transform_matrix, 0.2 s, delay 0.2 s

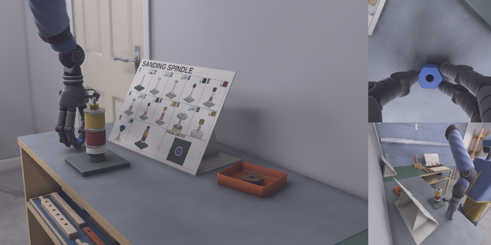R 560 323 30, 0 1 -100, -55 -83 -1, 30, tips 0 -27 176, 15 26 178, -15 25 177. Base. Camera 592 -1005 425, 22 94 -26, 97 -23 1
matrix: 0.835 -0.550 0.000 0.560 -0.550 -0.835 0.008 0.323 -0.004 -0.006 -1.000 0.030; gripper: 0.030; thumb: 0.000 -0.027 0.176; index: 0.015 0.026 0.178; middle: -0.015 0.025 0.177
base: 0.000 0.000 0.000

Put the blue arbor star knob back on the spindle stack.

matrix: 0.894 -0.447 -0.003 0.561 -0.447 -0.894 0.007 0.320 -0.006 -0.005 -1.000 0.067; gripper: 0.015; thumb: 0.000 -0.016 0.173; index: 0.015 0.016 0.175; middle: -0.015 0.017 0.175
